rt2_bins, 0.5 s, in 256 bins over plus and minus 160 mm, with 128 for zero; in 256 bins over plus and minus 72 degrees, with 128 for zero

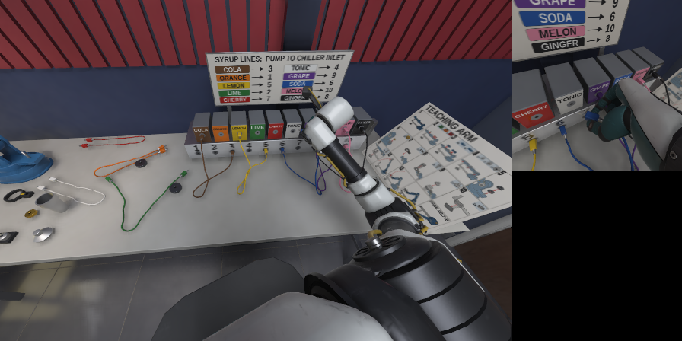R 499 -459 185, 44 19 -88, 41 -91 1, 3, tips 16 33 124, 16 57 125, 7 45 62, -10 43 56, -22 42 51. Base. Head -25 48. Camera 78 -39 600, 58 -28 -76, -42 -91 1

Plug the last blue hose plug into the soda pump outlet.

0 122 110 128 128 130 116 254 128 128 128 128 128 128 128 128 128 128 128 128 128 128 128 128 128 128 128 128
